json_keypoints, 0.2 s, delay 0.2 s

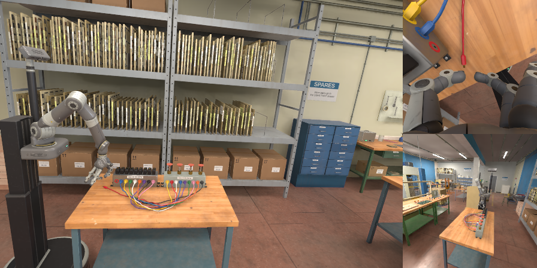R 437 33 102, -1 3 -100, -63 -78 -2, 17, tips 0 -21 158, 30 123 158, 0 19 160, -30 125 157. Base. Camera 862 -1673 925, 18 95 -24, 98 -17 8
{"arm": {"points": [438.3, 28.5, 221.5, 448.6, 47.0, 102.0, 425.4, 18.4, 101.2], "thumb": [0.0, -21.1, 157.7], "index": [30.3, 123.2, 158.4], "middle": [0.0, 19.0, 159.6], "ring": [-30.3, 124.6, 156.8]}, "base": [0.0, 0.0, 0.000]}

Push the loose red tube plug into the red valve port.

{"arm": {"points": [435.2, 58.7, 217.3, 435.2, 73.2, 96.7, 420.5, 39.5, 98.3], "thumb": [0.0, -21.0, 157.3], "index": [30.3, 124.9, 157.2], "middle": [0.0, 18.9, 159.7], "ring": [-30.3, 124.7, 156.7]}}
